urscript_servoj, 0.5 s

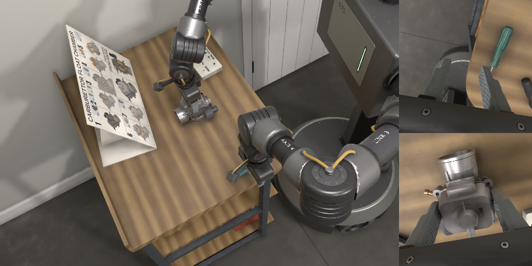R joints 108 6 -127 81 -61 21 -28, 587 -123 875, 1 -6 -100, 22 -97 6, 67. L joints 107 30 -113 117 -71 7 8, 469 208 889, 0 0 -100, 22 -98 0, 40. Torso joints 672. Base. Camera 623 654 1989, -3 -50 -86, -96 26 -12
servoj([1.8857, 0.0962, -2.2112, 1.4182, -1.0699, 0.3744, -0.4851]) # right
rq_move(101) # right
servoj([1.8673, 0.5161, -1.9664, 2.0365, -1.2403, 0.1191, 0.1372]) # left
rq_move(163) # left
set_torso([0.672])
set_base([0.000, 0.000, 0.0000])

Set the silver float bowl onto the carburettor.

servoj([1.8718, 0.1412, -2.1927, 1.4336, -1.0353, 0.3757, -0.4979]) # right
rq_move(124) # right
servoj([1.8671, 0.5164, -1.9666, 2.0360, -1.2402, 0.1191, 0.1363]) # left
